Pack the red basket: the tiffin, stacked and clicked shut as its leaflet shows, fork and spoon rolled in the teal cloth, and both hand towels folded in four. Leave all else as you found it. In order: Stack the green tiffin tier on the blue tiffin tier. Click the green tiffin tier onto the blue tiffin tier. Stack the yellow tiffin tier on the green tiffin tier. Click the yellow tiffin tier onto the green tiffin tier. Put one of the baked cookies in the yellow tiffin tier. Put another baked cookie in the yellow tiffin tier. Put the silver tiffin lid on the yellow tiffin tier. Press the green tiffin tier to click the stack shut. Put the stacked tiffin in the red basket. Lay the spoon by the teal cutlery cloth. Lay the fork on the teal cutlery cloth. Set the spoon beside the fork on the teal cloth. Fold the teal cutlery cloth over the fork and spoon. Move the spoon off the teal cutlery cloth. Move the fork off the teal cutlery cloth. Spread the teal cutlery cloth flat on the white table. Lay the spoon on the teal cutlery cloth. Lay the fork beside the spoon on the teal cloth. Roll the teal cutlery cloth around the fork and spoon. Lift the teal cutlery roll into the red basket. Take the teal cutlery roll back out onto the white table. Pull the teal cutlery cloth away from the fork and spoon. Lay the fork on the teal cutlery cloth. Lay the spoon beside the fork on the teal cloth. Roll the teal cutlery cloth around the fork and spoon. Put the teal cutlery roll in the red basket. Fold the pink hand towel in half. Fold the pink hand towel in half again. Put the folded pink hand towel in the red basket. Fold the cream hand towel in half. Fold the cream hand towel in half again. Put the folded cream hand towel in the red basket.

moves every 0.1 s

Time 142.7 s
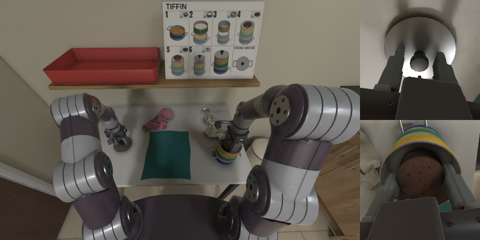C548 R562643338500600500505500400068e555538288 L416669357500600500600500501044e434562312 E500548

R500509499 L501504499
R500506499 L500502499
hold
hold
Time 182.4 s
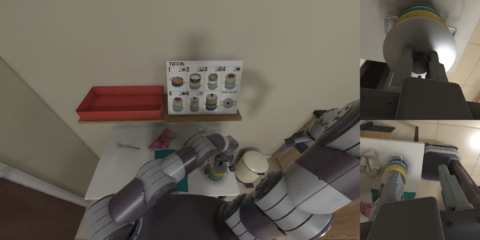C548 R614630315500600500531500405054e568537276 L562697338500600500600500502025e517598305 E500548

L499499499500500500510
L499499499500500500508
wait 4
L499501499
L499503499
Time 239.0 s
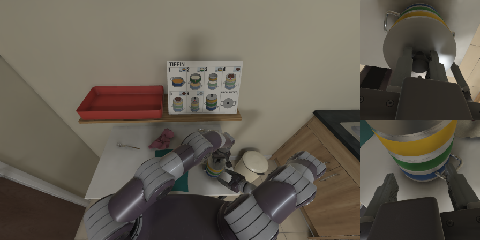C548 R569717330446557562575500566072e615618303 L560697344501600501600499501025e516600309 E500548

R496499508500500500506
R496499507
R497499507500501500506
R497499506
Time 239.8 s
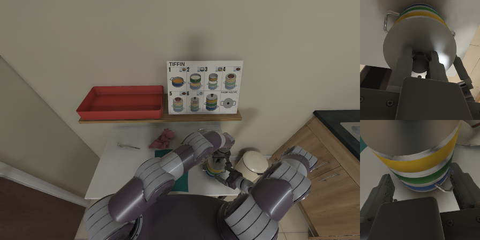C548 R566717334446557562576500565084e611617308 L560697344501600501600499501025e516600309 E500548

R498499504
R498499504
R497500504
hold
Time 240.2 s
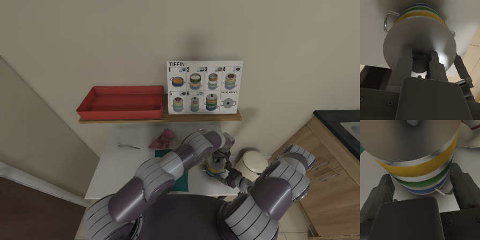C548 R566717336447557563576500565084e610617309 L560697344501600501600499501025e516600309 E500548

R496501503
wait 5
R496500503
R495501503
R495501504
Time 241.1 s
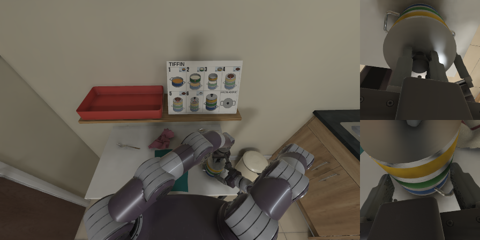C548 R565717336447557563577500564085e609617310 L559697344501600501600499501025e515600309 E500548

R494501504
R494501505
R493502505
hold
R493503505
R493504505
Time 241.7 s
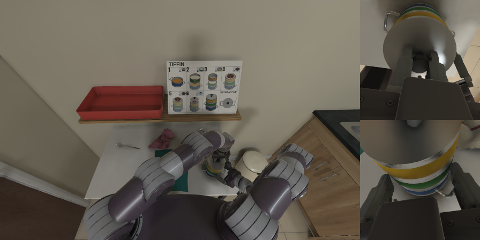C548 R565717336447557563577500564086e609617310 L559697344501600501600499501025e515600309 E500548

R493505505
R493505505
R493505505
R493506505
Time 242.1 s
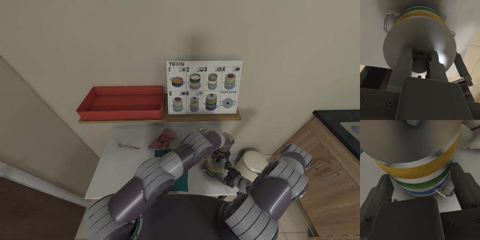C548 R565717337447556563577500564087e609618310 L559697344501600501600499501025e515600310 E500548

hold
R493505505
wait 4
R492505505
R492506505
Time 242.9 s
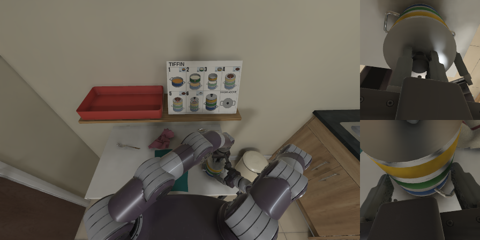C548 R565718337447556564577499564088e608619311 L559697344501600501600499501025e515600310 E500548

R492506505
R491506506
R491506506
R491506506
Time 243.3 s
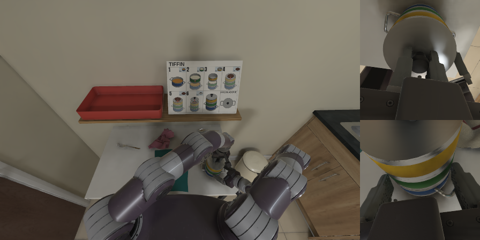C548 R564718337447556564577499564088e608619311 L559697344500600501600500501025e515600309 E500548

R492506505
R492507505
hold
R491506506
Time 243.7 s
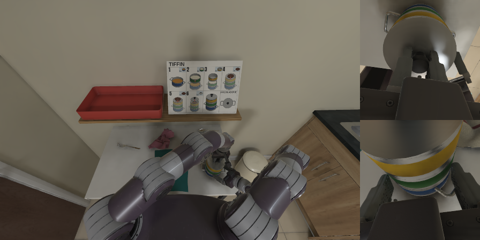C548 R564719337447556564577499564088e608620311 L559697345500600501600500501025e515600309 E500548

R491507506
hold
R491506506
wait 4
R493505504
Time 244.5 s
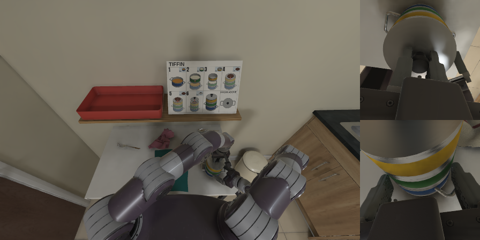C548 R564720337447556564577499564088e608621311 L559697345500600502600500501025e515600310 E500548

R494504502
R496503500
R497502498498498500508
R498501497
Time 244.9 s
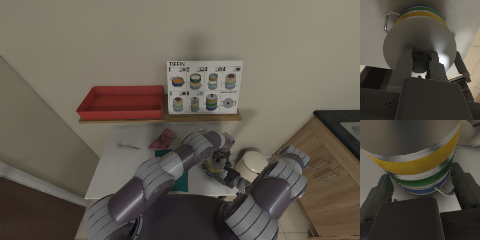C548 R565720336447557563577500564087e609620309 L559697344500600501600500501025e515600309 E500548

R499499496499499500510
R501497494500499501503
R504496496
R504496497500499500504
